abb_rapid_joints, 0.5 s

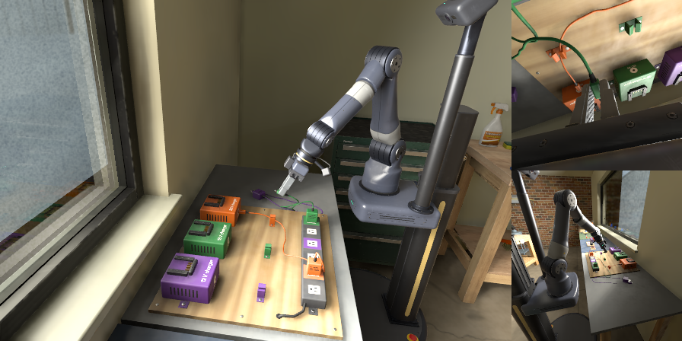R joints -44 28 96 -25 33 61, 458 310 179, 46 13 -88, -4 99 12, 12. Torso joints 538. Base. Camera 447 1290 693, 10 -91 -41, -99 -13 4
MoveAbsJ [-43.6,28.0,95.8,-24.6,32.9,61.3], vmax, fine, tool0;
g_MoveTo 11.8;
Set_torso [537.8];
Set_base [0.0,0.0,0.0];

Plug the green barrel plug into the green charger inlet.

MoveAbsJ [-57.4,43.5,85.4,-53.9,38.1,97.6], vmax, fine, tool0;
g_MoveTo 0.2;
